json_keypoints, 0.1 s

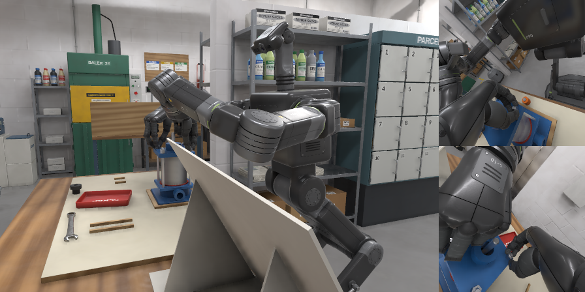R 477 -42 183, 9 4 -100, 89 45 10, 6, tips 5 35 123, 24 54 125, 6 58 125, -9 41 58, -21 40 52. L 396 46 186, -6 -9 -99, 61 79 -11, 3, tips 17 -38 124, 24 -60 126, 6 -52 123, -10 -41 58, -21 -40 52. Base. Camera 647 971 343, -35 -92 -16, -93 36 1
{"right": {"points": [465.8, -46.4, 302.6, 465.2, -47.5, 182.0, 488.0, -36.1, 184.5], "thumb": [5.3, 35.4, 122.6], "index": [23.6, 54.3, 125.4], "middle": [5.7, 57.8, 125.1], "ring": [-9.5, 40.6, 57.8], "little": [-21.1, 39.8, 52.4]}, "left": {"points": [403.1, 56.4, 305.1, 402.9, 54.9, 184.5, 389.0, 36.9, 186.9], "thumb": [16.6, -38.1, 124.0], "index": [23.9, -59.6, 125.9], "middle": [5.8, -52.3, 123.1], "ring": [-9.6, -40.6, 58.2], "little": [-20.9, -39.8, 52.5]}, "base": [0.0, 0.0, 0.000]}

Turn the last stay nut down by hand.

{"right": {"points": [464.7, -43.2, 303.2, 467.2, -42.7, 182.8, 486.5, -38.2, 184.8], "thumb": [15.3, 38.4, 122.6], "index": [23.6, 55.3, 124.4], "middle": [5.7, 56.8, 124.1], "ring": [-9.5, 40.6, 59.8], "little": [-21.1, 39.9, 54.4]}, "left": {"points": [404.9, 53.1, 304.5, 403.1, 52.4, 184.0, 387.0, 39.1, 186.2], "thumb": [15.6, -38.1, 124.0], "index": [23.9, -60.6, 125.9], "middle": [5.8, -54.3, 124.1], "ring": [-9.6, -40.6, 59.2], "little": [-20.9, -39.8, 53.5]}, "base": [-0.1, 0.0, 0.000]}
